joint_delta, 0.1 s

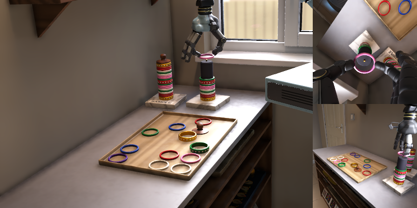R joints -22 31 -29 106 20 48 -83, 695 3 237, 0 0 -100, 40 92 0, 53, tips 0 -39 163, 30 95 176, 0 37 166, -30 96 176. Torso joints 523. Camera -700 1263 671, 78 -54 -33, -59 -80 -8

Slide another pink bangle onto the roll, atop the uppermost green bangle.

R507513509505507483494485t500508497i500501500m500487496r500500500
